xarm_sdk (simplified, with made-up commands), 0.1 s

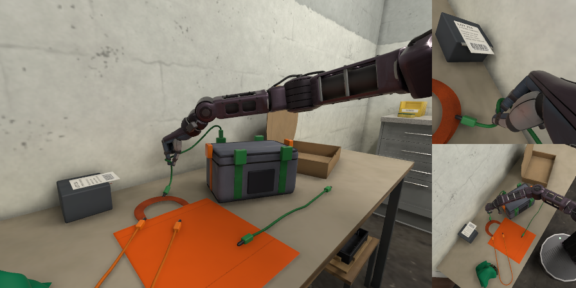R 531 -571 106, 10 0 -99, 87 -48 9, 0, tips 12 31 105, 14 44 106, 5 38 53, -9 36 47, -18 35 43. Base. Camera 510 89 314, -18 -96 -22, -98 18 1
arm.set_servo_cartesian([531.3, -570.9, 106.3, 174.9, -2.8, 61.3])
arm.set_gripper_position(0)
arm.move_thumb(12.2, 31.3, 105.1)
arm.move_index(13.9, 43.9, 105.7)
arm.move_middle(5.4, 37.5, 52.9)
arm.move_ring(-8.9, 35.7, 46.8)
arm.move_little(-18.4, 35.1, 43.0)
base.move(0.0, 0.0, 0.0)

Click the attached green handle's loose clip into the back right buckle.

arm.set_servo_cartesian([513.5, -570.4, 95.5, 175.1, -2.9, 61.4])
arm.move_thumb(13.8, 46.7, 99.6)
arm.move_index(16.6, 29.9, 100.2)
arm.move_middle(5.4, 36.8, 53.5)
arm.move_ring(-8.6, 35.6, 46.8)
arm.move_little(-17.8, 34.4, 43.1)
base.move(-0.1, 0.0, 0.0)
